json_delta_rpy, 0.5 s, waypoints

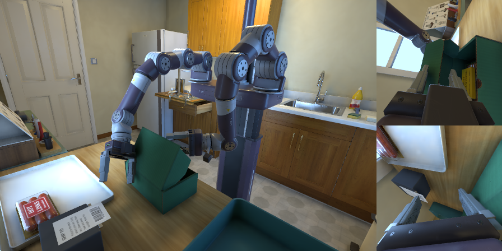R 663 -16 87, 43 55 -72, -86 1 -51, 93. L 465 15 164, 73 -68 -6, -8 0 -100, 53. Base. Camera 881 495 469, -69 -64 -34, -69 72 4

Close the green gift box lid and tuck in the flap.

{"right": {"position": {"x": -3.9, "y": 0.7, "z": 4.8}, "rotation": {"roll": 0.1, "pitch": -7.0, "yaw": 0.1}, "grip": 1.00}, "left": {"position": {"x": -12.9, "y": -0.2, "z": -19.9}, "rotation": {"roll": 0.7, "pitch": 22.3, "yaw": 0.2}, "grip": 0.73}}
